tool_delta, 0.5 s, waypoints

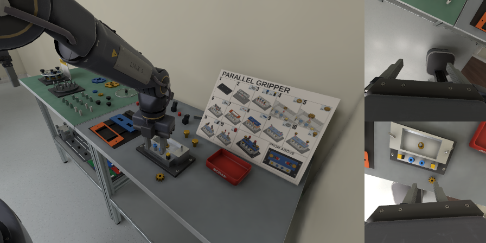R -70 380 448, -1 100 9, 94 4 -34, 41. L -651 264 671, 0 100 0, 91 0 -41, 110. Base. Camera 494, 2 53 85, 100 -4 0

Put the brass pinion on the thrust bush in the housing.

R481521493496490486500 L500500500500500500500
